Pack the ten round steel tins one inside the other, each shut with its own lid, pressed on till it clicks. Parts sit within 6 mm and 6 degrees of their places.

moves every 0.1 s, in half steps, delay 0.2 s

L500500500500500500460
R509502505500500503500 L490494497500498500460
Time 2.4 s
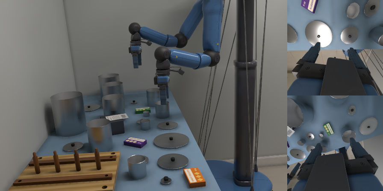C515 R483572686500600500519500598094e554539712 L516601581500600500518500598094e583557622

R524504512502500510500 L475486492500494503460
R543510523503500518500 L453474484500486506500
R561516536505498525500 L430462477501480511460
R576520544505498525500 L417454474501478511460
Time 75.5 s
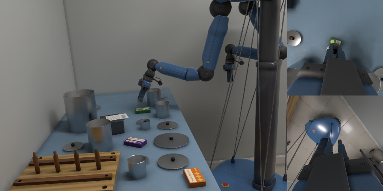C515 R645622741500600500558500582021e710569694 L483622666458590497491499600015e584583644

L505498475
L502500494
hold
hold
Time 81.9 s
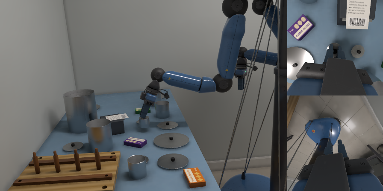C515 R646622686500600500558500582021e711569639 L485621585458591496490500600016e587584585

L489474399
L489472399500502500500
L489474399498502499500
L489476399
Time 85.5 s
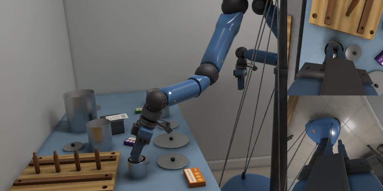C515 R646622686500600500558500582021e711569639 L478626486458591498494500600015e560563543

L502510501
hold
hold
hold
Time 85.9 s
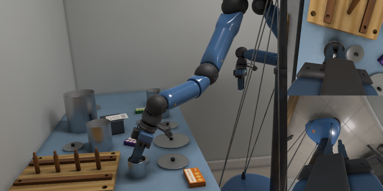C515 R646622686500600500558500582021e711569639 L478628486457590497494500600015e560563543

L500504500500500497510
L500502500500500497505
hold
L501504498500500500500
hold
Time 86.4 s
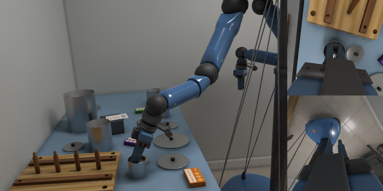C515 R646622686500600500558500582021e711569639 L478628486458591497494500600015e559563543

hold
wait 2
L500500500
L500486500
L500468500500500500511
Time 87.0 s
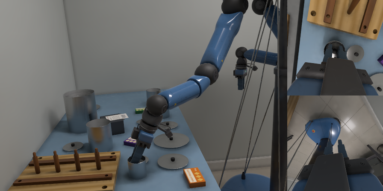C515 R646622686500600500558500582021e711569639 L478628486458591497494500600020e559563543

L500464506
L501472517
L502482544500504500500
L500488571500506500500
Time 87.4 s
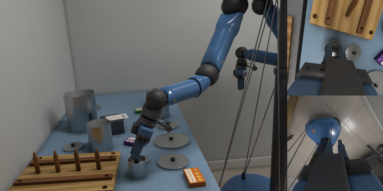C515 R646622686500600500558500582021e711569640 L478621489458591497494500600031e561565545

L500494592501506498500
L503496602500506500500
L503498608500506500500
L503500608500506500500
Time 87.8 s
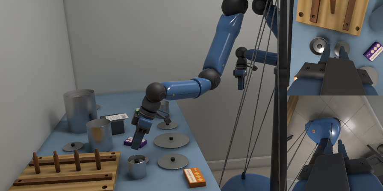C515 R646622686500600500558500582021e711569640 L479620506458591499498500600031e566573556

L503502605500508500500
L503504605502508501500
L501506606503508500500
L501506606501508498500
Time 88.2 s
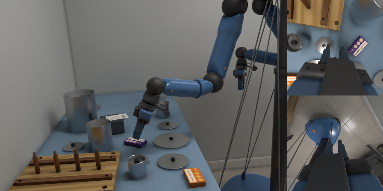C515 R646622686500600500558500582021e711569640 L479620530458591501504501600031e573579568

L501508606500508500500
L503510608502508501500
L504512606502508501500
L503512605500506500500
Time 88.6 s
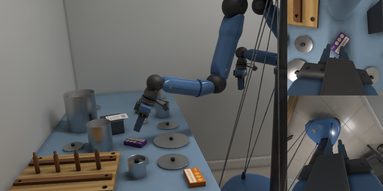C515 R646622686500600500558500582021e711569640 L480622554458591504510500600031e579582577

L503514605500506500500
L503514605500508500500
L503514605501508498500
L503514605503506500500
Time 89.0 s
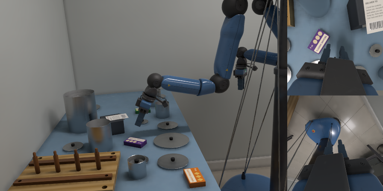C515 R646622686500600500558500582021e711569640 L481626580458591506515501599031e584583583

L503514605502506501500
L503514605500506500500
L503516602500506500500
L502516596502506501500
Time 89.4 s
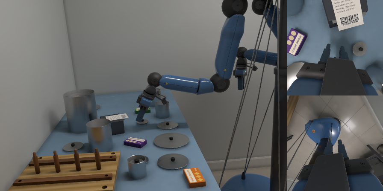C515 R646622686500600500558500582021e711569640 L481628601459591507519501598031e585583587

L502512575
L501510551500504500500
L499504526
hold
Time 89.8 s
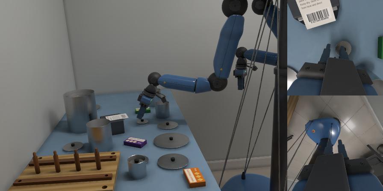C515 R646622686500600500558500582021e711569640 L482632618459591509523501597031e583583590

hold
L501500498
hold
hold
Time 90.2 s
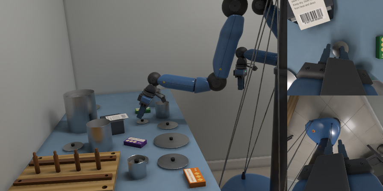C515 R646622686500600500558500582021e711569639 L482632618459591509523501597031e583583590

L501502517
L501504530
L500510531
L501518524
L501524514
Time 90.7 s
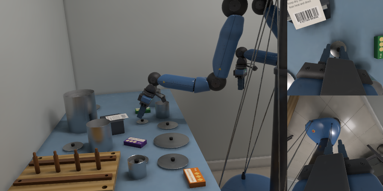C515 R646622686500600500558500582021e711569639 L482633623459591509523501597031e582582592

L500528506
L500524500503500500500
L500518500
L500510500500500500500
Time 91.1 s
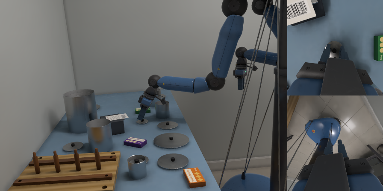C515 R646622686500600500558500582021e711569639 L482638625459591509523500597031e581582592

hold
L500502500500500500468
hold
hold
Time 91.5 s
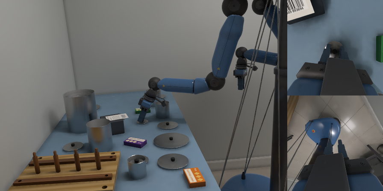C515 R646622686500600500558500582021e711569639 L482640625459591510522500597031e581582592

hold
hold
hold
hold
hold
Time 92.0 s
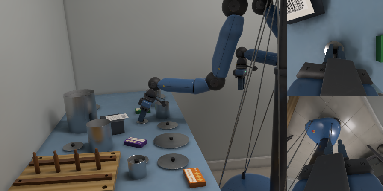C515 R646622686500600500558500582021e711569639 L482640625459591510523500597016e581582592

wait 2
L500486500
L501472496
L501468477
L502472454500498500500
L501476428500496500500
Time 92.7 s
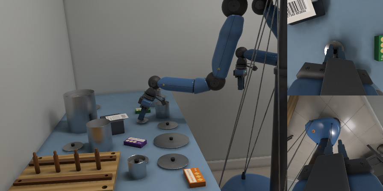C515 R646622686500600500558500582021e711569639 L482636624459591510523500597016e582583592

L502480408500494500500
L502484399500494500500
L503486398498494499500
L502486396497494500500
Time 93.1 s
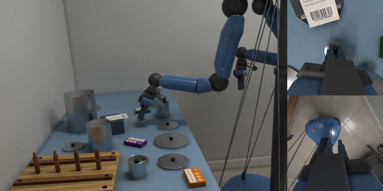C515 R646622686500600500557500582021e711569639 L483631604459591509519499598016e586584587

L502488396499494502500
L502488396500496500500
L503488398498496499500
L500484398
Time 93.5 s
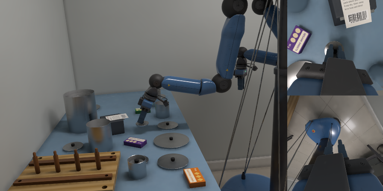C515 R646622686500600500558500582021e711569639 L483628581458591507515499599016e587584583

L497482398500498500500
L493478400500500500500
L492474401
L491474400498502499500
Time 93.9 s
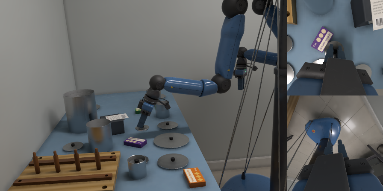C515 R646622686500600500558500582021e711569639 L482624559458591507514499599016e583583578

L491478400
L492484399
L495488398
L495490398499498502500
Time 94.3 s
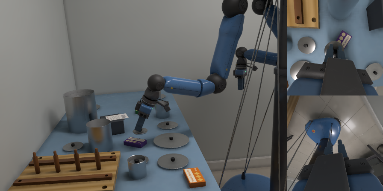C515 R646622686500600500558500582021e711569639 L480619536459591507516500599016e574579570

L494492395
L494496395500496500500
L495498398
L496498400500496500500
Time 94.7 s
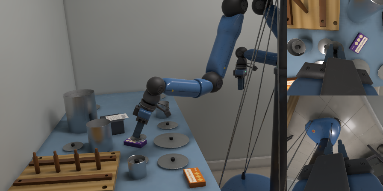C515 R646622686500600500558500582021e711569639 L479618516458591506515500599016e567574558

L497498405
L497502426498496499500
L497502451
L499500476
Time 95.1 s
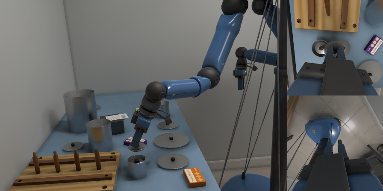C515 R646622686500600500558500582021e711569639 L478618495458591506512499599016e561565545

L500498494499500502500
L502500501
hold
L501500498
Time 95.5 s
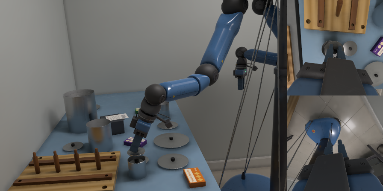C515 R646622686500600500558500582021e711569639 L478618490458591505511500599016e560563543

L499498489
L498498480
L499502483
L501508490
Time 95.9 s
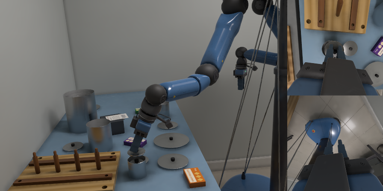C515 R646622686500600500558500582021e711569639 L478618488458591505511500599016e559562542

L501514496
L498516499
L499516502
L500512500
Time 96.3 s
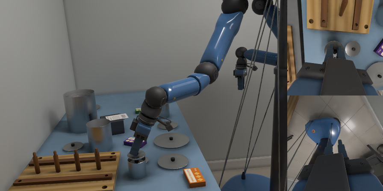C515 R646622686500600500558500582021e711569639 L478621486458591505511500599016e559561540

L500512500
L500512500
L500512500
L502516501
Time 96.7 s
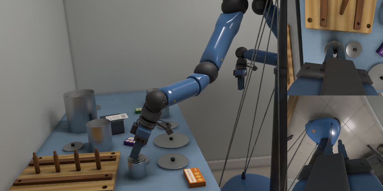C515 R646622686500600500558500582021e711569639 L478624487458591505511500599016e558560540

L502526501
L502536501
L502546501
L502556501
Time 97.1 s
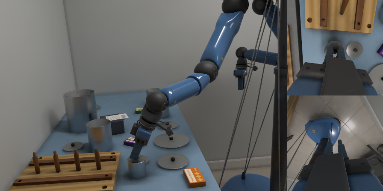C515 R646622686499600500558501582021e711569639 L478624486457590504511501599016e558559539

hold
L500558503
hold
hold
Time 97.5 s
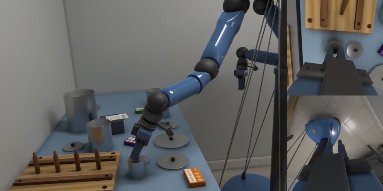C515 R647623687499600499558501582021e711569639 L478624486456590504511501599016e557558539

L500536503
L500514503
L500484506
L503452515
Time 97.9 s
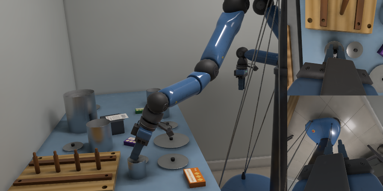C515 R646622686500600500557500582021e711569639 L478624486457590504511501599016e558560540

L508428543
L517432575
L520448593
L518462602
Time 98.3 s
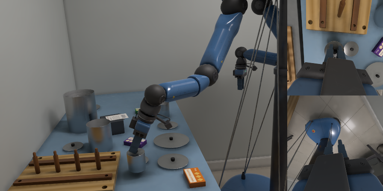C515 R646622686500600500558500582021e711569639 L479613495458591504511500599016e562567547

L516472605
L516476605
L518478605501498498500
L521476608
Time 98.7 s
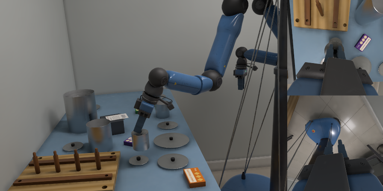C515 R646622686500600500558500582021e711569640 L483606515458591504511501599016e570576561

L523476609
L521480608502498501500
L523484606
L524486607500498500500
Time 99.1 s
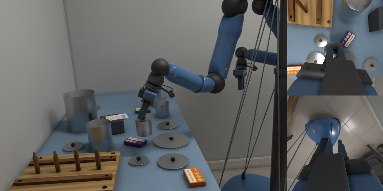C515 R646622686500600500558500582021e711569640 L487601538458591504510500600016e577581572

L527488607500498500500
L527490607502498501500
L527492607502498501500
L527494607501498498500
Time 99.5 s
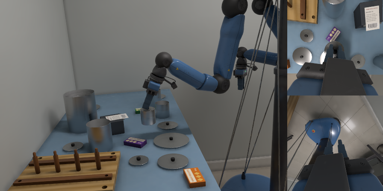C515 R646622686500600500558500582021e711569640 L493598565458591503507500600016e586584581

L526496606501498498500
L526496606
L526496606
L526496606
